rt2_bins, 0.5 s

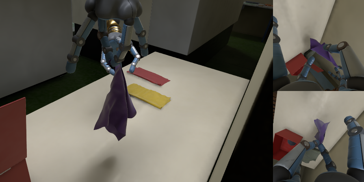R 695 160 387, -1 0 -100, 95 -32 -1, 0, tips 0 -8 180, 116 0 177, 0 10 179, -115 0 177. L 585 388 238, 64 -56 -52, 72 68 15, 49, tips 0 34 179, 146 0 157, 0 -34 179, -146 0 157. Base. Camera 1001 -267 598, -40 77 -50, 85 51 9

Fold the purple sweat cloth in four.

0 151 115 162 127 127 123 255 128 128 128 128 128 128 128 128 128 128 128 128 137 94 128 101 122 131 190 128 128 128 128 128 128 128 128 128 128 128 128 128 128 128
